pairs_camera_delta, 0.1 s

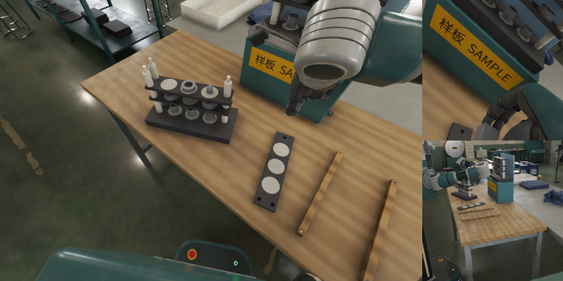R 195 -83 420, 2 56 83, 60 -67 43, 23, tips 15 26 124, 24 63 126, 6 64 125, -10 43 56, -22 42 51. Base. Camera 504, 0 -55 -84

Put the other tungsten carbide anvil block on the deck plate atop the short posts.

position x=-54 y=-20 z=-4 rotation rx=-0.2 ry=-2.1 rz=-2.3 grip=-15 thumb thumb_x=+2 thumb_y=+21 thumb_z=-7 index index_x=-1 index_y=-12 index_z=-3 middle middle_x=+0 middle_y=-9 middle_z=-3 ring ring_x=+0 ring_y=+0 ring_z=+0 little little_x=+0 little_y=+0 little_z=+0 | base forward=+0 left=+0 turn_left=+0.0
